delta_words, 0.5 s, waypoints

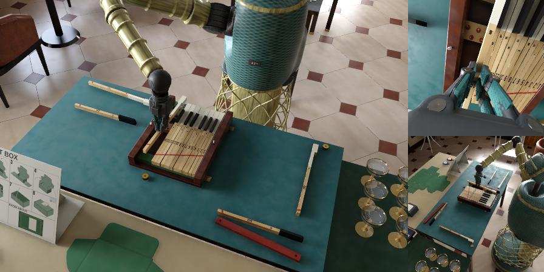R -156 1128 1110, -3 100 -5, 92 1 -40, 11. Base. Camera 2050, 2 73 68, 100 -2 0

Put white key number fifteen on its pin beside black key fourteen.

R right 11 down 11 ccw 2 close 11
